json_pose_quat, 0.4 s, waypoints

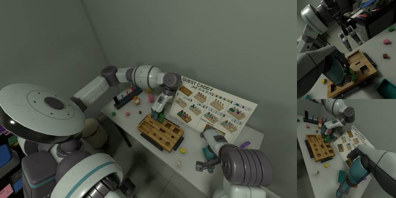R 493 -453 1034, 0 1 -100, 83 56 0, 119, tips 21 -14 152, 30 130 154, 6 130 155. L 588 -122 912, 0 0 -100, 100 -1 0, 29, tips 22 -31 153, 34 -80 155, 9 -81 154. Camera 221 -454 1634, 45 50 -74, 63 -76 -13
{"right": {"position": [0.493, -0.453, 1.034], "rotation": [0.003, -0.471, -0.882, -0.002], "gripper": 0.119, "thumb": [0.021, -0.014, 0.152], "index": [0.030, 0.130, 0.154], "middle": [0.006, 0.130, 0.155]}, "left": {"position": [0.588, -0.122, 0.912], "rotation": [0.002, 0.711, 0.703, 0.000], "gripper": 0.029, "thumb": [0.022, -0.031, 0.153], "index": [0.034, -0.080, 0.155], "middle": [0.009, -0.081, 0.154]}}

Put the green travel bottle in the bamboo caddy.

{"right": {"position": [0.493, -0.453, 1.035]}, "left": {"position": [0.587, -0.121, 0.903], "rotation": [0.000, 0.709, 0.705, 0.002], "gripper": 0.014, "thumb": [0.023, -0.049, 0.149], "index": [0.032, -0.071, 0.152], "middle": [0.008, -0.071, 0.151]}}
